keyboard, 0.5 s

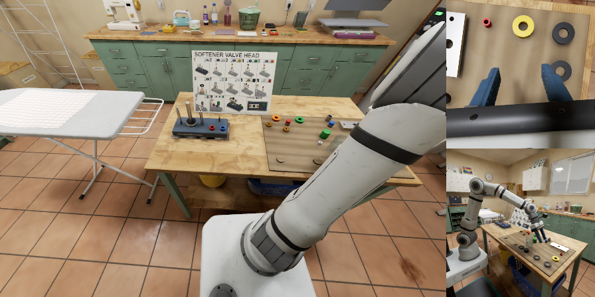R 607 412 410, 49 87 6, 14 -1 -99, 54. Base. Camera 527, 0 77 63, 100 0 0

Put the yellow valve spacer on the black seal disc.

> d88 f35 s11 e7
